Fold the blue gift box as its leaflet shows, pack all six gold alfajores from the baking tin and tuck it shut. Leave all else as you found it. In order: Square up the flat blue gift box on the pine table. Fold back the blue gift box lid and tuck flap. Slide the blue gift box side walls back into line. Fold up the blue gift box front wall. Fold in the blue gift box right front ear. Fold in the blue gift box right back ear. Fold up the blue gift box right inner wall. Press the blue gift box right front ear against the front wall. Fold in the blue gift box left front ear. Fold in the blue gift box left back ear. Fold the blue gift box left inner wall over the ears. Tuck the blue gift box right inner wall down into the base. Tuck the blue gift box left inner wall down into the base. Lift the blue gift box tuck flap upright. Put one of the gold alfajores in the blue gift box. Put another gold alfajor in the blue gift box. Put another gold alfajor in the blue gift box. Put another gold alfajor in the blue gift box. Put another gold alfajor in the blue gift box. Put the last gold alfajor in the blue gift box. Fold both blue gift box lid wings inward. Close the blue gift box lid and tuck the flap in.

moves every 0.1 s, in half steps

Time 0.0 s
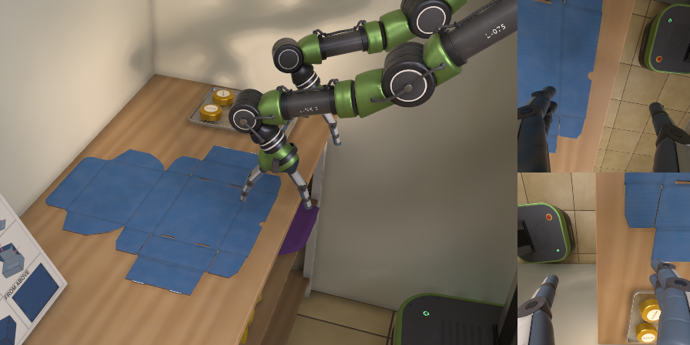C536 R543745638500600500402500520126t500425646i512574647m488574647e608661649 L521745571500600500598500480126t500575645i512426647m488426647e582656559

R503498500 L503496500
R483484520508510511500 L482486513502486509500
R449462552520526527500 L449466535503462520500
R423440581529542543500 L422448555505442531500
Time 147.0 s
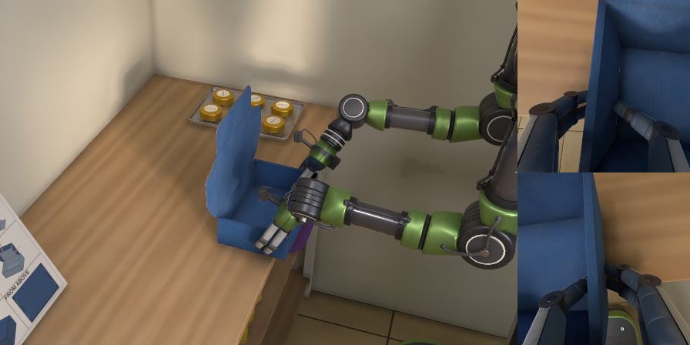C536 R535763610453588509532507595003t500487644i512507645m488508644e651706604 L515762554454588513532502595024t500520642i512478645m488478644e616706500

L501514494494500502500t500490497i500518495m500516496
L501512492503502498500t500488497i500518495m500516496
L499512486512500493500t500487496
L498510484517500493500i500517495
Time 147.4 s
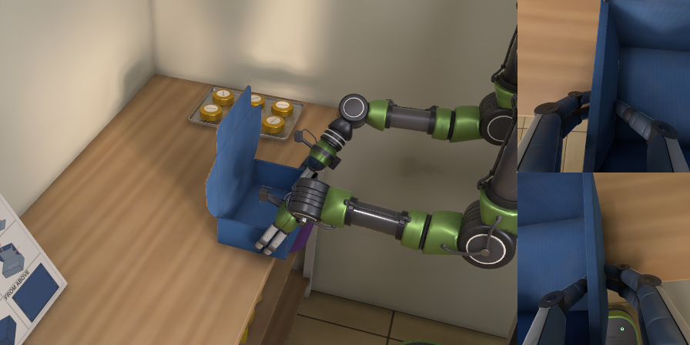C536 R536763610453588509532507595004t500487644i512507645m488508644e651706604 L515763553454588513532503595020t500520643i512483644m488483644e616706500

L498508484517500493500t500486495i500515495
L499508486517500493500t500484494i500513496m500511496
L499508488515500494500
L500506490515500494500t500481493i500509497m500508497
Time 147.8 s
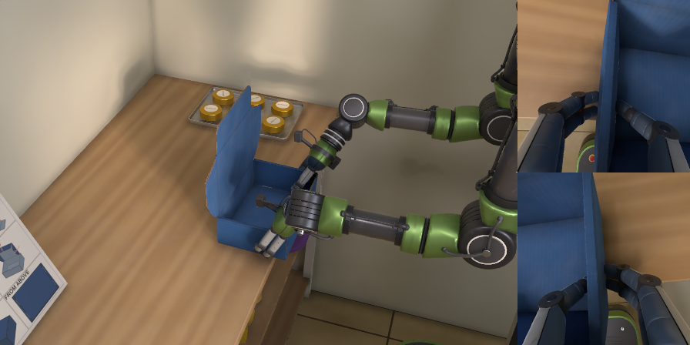C536 R536763610453588509531507595004t500487644i512507645m488508644e651706604 L515763552457588522532492594019t500523643i512487644m488486644e615706500

L500506490514500495500
L500504493514500495500
L500504493514498495500
L500504493514498495500
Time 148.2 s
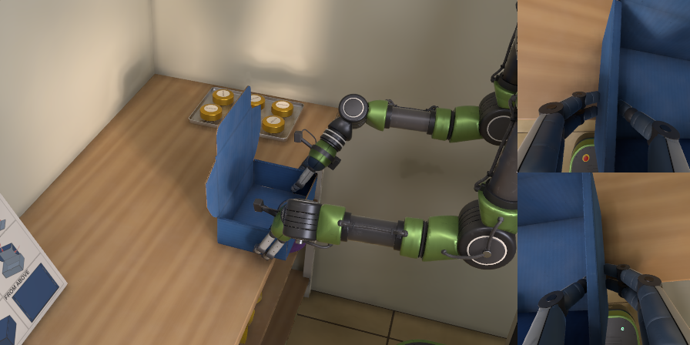C536 R535763610453588509531507595003t500486644i512507645m488507644e651706604 L515763552460587529532484593019t500523644i512488643m488486643e615706499

hold
L501502494506500498500i500506498m500507498
hold
Lt500480493i500508498m500509498
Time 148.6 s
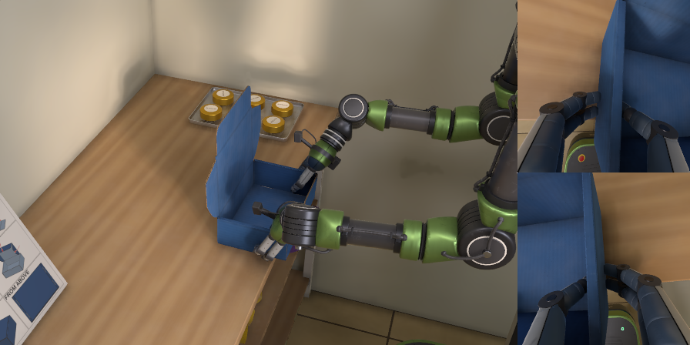C536 R535763610453588509531507595003t500486644i512507645m488507644e651706604 L515763551461586533532479592016t500521643i512489643m488487643e614706499

hold
Li500509498m500510498
Lt500481493i500510498m500511497
hold
